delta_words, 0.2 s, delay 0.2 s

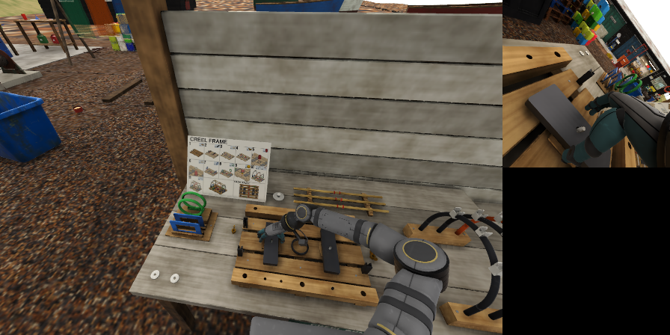R 81 754 435, -1 100 5, -100 -2 9, 73, tips 13 -3 104, 17 83 106, 3 83 105. Base. Camera 812, 0 65 76, 100 0 0

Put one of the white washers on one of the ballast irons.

R away 1 close 7t500502501i500495500m500496500 B500500500
